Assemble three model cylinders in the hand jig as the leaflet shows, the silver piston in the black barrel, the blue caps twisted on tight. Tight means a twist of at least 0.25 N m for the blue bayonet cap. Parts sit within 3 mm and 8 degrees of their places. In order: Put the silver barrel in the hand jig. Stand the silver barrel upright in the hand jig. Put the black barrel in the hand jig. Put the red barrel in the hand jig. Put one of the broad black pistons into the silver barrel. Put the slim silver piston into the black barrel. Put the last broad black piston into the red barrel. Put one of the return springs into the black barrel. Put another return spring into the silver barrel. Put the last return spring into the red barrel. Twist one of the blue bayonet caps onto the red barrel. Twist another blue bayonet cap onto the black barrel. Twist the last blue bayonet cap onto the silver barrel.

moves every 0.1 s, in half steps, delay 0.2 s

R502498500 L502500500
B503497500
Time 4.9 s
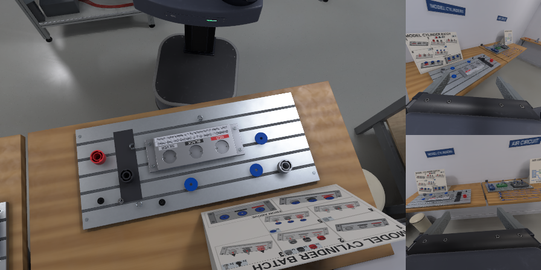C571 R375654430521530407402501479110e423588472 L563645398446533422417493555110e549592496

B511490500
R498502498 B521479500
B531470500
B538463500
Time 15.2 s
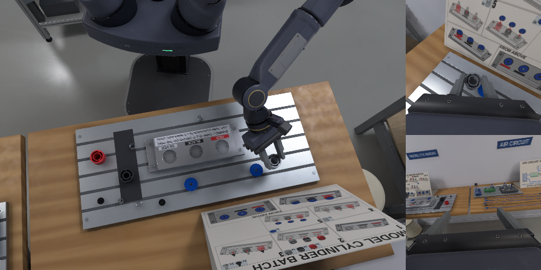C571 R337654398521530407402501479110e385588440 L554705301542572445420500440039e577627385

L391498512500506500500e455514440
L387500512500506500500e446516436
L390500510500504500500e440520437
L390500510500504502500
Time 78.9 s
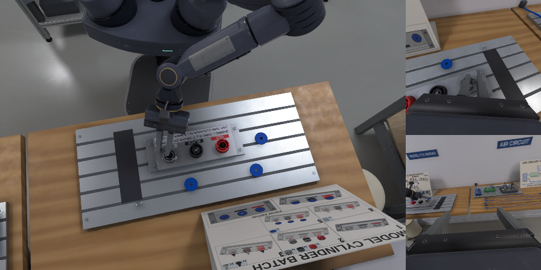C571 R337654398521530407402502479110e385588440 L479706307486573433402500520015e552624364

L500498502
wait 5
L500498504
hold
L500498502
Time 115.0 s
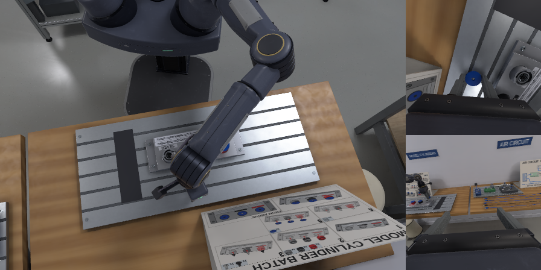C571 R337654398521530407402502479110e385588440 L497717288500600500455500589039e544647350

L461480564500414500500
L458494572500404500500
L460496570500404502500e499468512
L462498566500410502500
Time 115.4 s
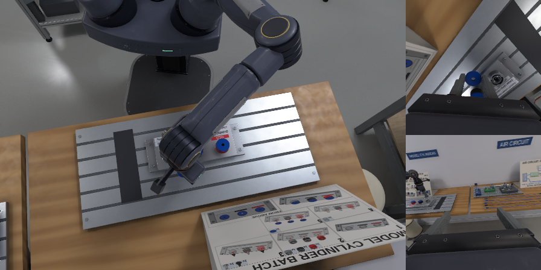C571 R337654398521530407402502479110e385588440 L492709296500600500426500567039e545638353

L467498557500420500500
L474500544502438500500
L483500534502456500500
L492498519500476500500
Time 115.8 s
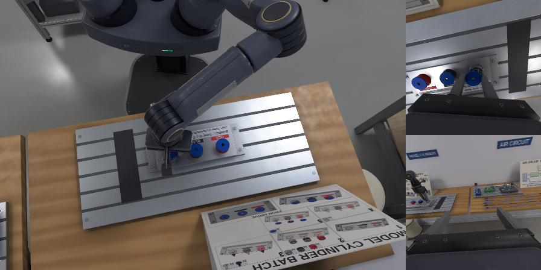C571 R337654398521530407402501479110e385588440 L484709309500600499400500508039e544631356

hold
hold
hold
hold
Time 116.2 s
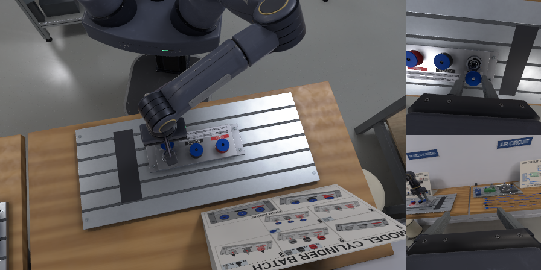C571 R337654398521530407402502479110e385588440 L480709315501600500402501480039e543628357

L505502488
L508506473
L509508469
L508508473
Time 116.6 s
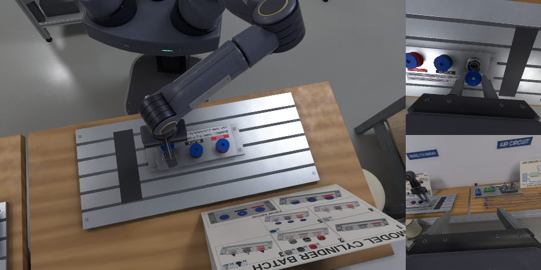C571 R337654398521530407402502479110e385588440 L481709313501600500402500480039e542629357

L505508484
L503508492
L502506498500502502500
L502506502500506502500
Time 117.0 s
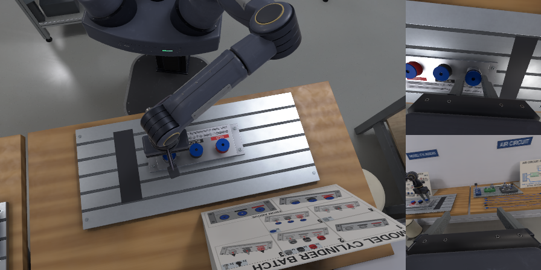C571 R337654398521530407402502479110e385588440 L482711308501600500402500480039e541632355

L500506502500512500500
L500506502500522500500
L500506502500536500500
L502506502500548500500
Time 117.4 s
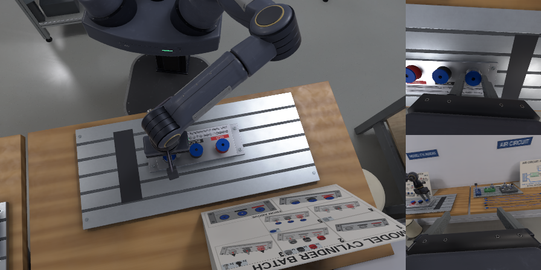C571 R337654398521530407402502479110e385588440 L482712308500600500401500485039e541632354

L500506502500554500500
L500506502500554500500e508520495
L500506502500556500500
L502506504500556500500
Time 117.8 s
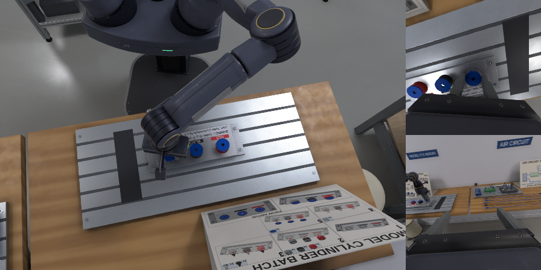C571 R337654398521530407402502479110e385588440 L481712308500600500402500520039e542634354

L500506504500556500500
L502506502500556500500
L502504502500556500500
L500500502500556500500
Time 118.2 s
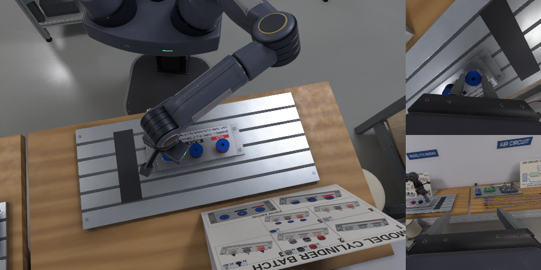C571 R337654398521530407402502479110e385588440 L481712308500600500415501553039e543637353

L500500502500554500500
L500500502500554500500
L500500502500556502500
L500500502500556502500
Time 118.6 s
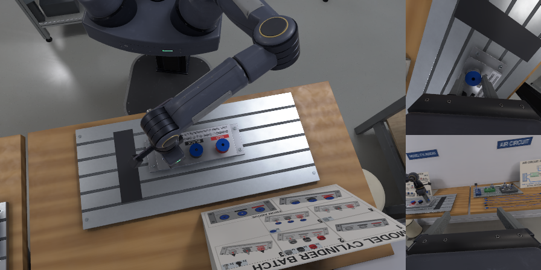C571 R337654398521530407402502479110e385588440 L481713308500600500446500584039e544639352

L502500504500554500500
L502498504498554500500
L502498504500556500500e508516497
L502498502500554500500
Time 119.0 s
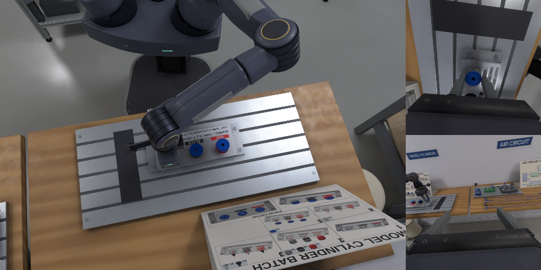C571 R337654398521530407402502479110e385588440 L481713308500600500483500599039e545640352

L500500502500554500500
L500500502500556500500
L500500504500558500500
L502500504500554500500
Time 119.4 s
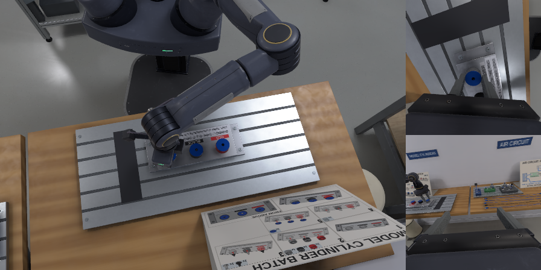C571 R337654398521530407402502479110e385588440 L481713308500600500522500598039e546643352

L502500502500538500500
L502500502500522500500
hold
hold
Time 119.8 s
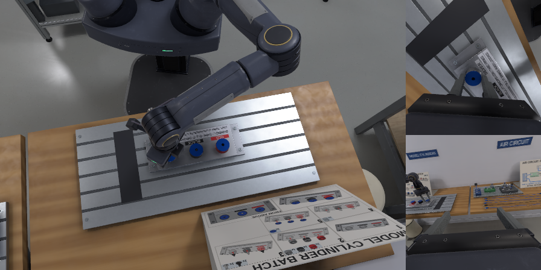C571 R337654398521530407402502479110e385588440 L481713309500600500549500587039e546644352

L500500502500530500500
L500500504500560500500
L502500504500574500500
L502500502500572500500
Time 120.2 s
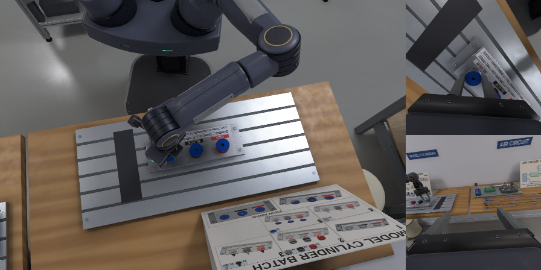C571 R337654398521530407402502479110e385588440 L481713309500600500563500577039e546644351

L502500502500566500500e504516498
L502500502500552500500
L502500502500530500500
L502500502500514500500
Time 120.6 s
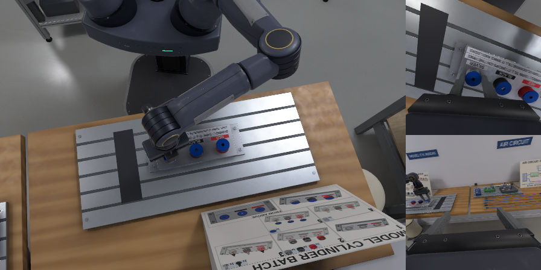C571 R337654398521530407402502479110e385588440 L481713309500600500592500540039e547647351

hold
hold
L502500502500502500513
L502498502
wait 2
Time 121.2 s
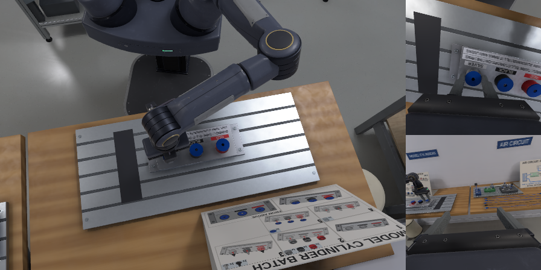C571 R337654398521530407402502479110e385588440 L481713309500600500595500532039e547647351

hold
L500498502
hold
hold
hold
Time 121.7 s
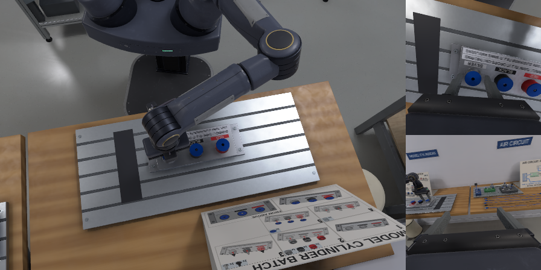C571 R337654398521530407402502479110e385588440 L482713309500600500595500531052e547647351

L502482504498496500500
L503466506498490500503
L505454516492474503500
L506454528487454507505
L509456537481436512500
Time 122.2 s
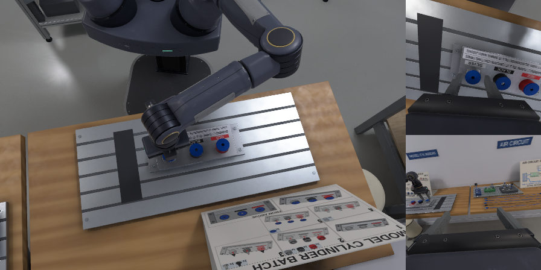C571 R337654398521530407402502479110e385588440 L482711309500600499594500533052e547645352

L512464543481426514507e542454543
L512468545481422518500e542454547
L512470545482422522503e539452551
L510472545482422526500e533448555
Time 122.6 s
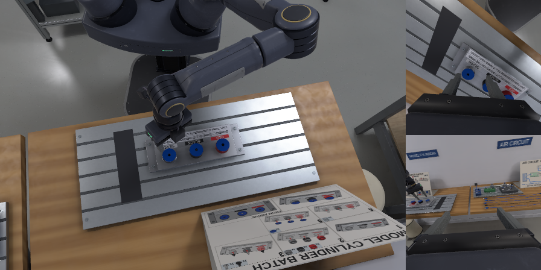C571 R337654398521530407402502479110e385588440 L483702315496599488576510564059e555635359

L510474543484426527500e527452554
L509474539486432527500e523456552
L509478535488444525500e516462547
L508484527492458521500e511470537
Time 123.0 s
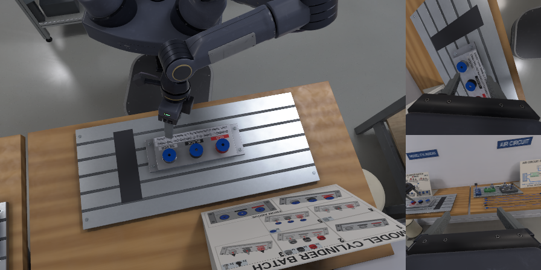C571 R337654398521530407402502479110e385588440 L485696324492596472528530591062e562625371

L506488520493468517503e508478527
L503494510497482508500
hold
hold
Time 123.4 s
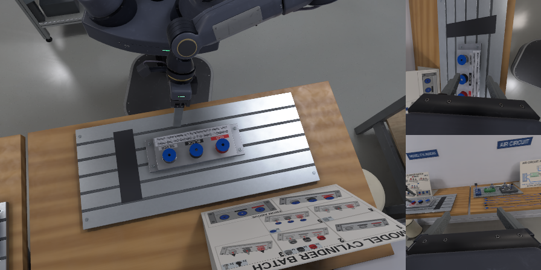C571 R337654398521530407402501479110e385588440 L487692331489591460484539591062e565618379

hold
hold
hold
hold
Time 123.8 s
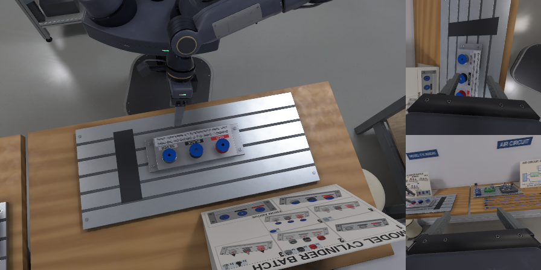C571 R337654398521530407402502479110e385588440 L487692331489591459482539590065e564618379

hold
hold
hold
hold
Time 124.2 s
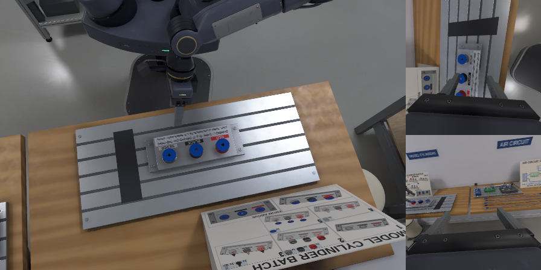C571 R337654398521530407402502479110e385588440 L487692331489591459482539590065e565618379

hold
hold
hold
hold
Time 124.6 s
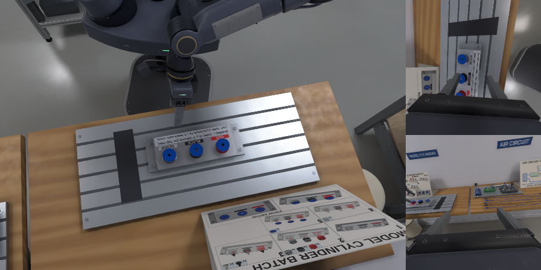C571 R337654398521530407402502479110e385588440 L487692331489591459482539590065e565618379

done
